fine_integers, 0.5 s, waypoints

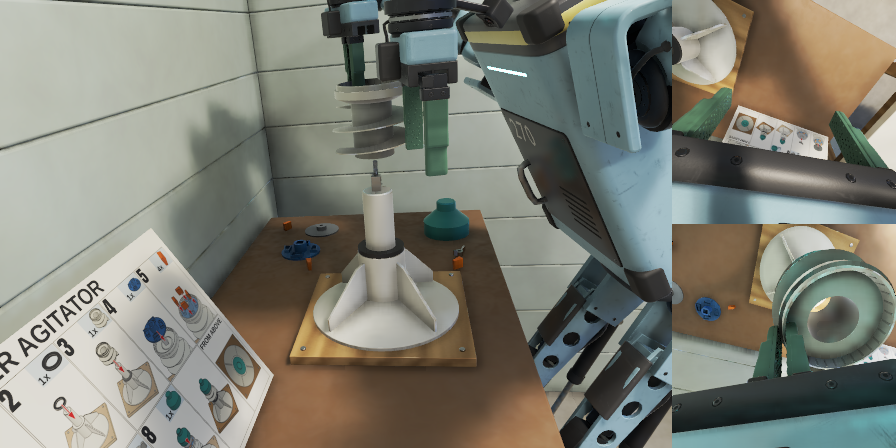R 389 -70 426, -1 0 -100, -34 94 0, 7. L 341 265 380, 0 0 -100, 0 100 0, 110. Base. Camera 442 800 507, 1 -93 -36, -100 3 -9
38859,-7048,42644,5397,-30823,-37,727,34125,26492,37994,-5,31409,-26,11000,0,0,0

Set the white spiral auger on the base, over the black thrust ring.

38757,-6965,32153,5402,-30846,-169,0,34157,26514,38004,-6,31409,-26,11000,-3,-2,0
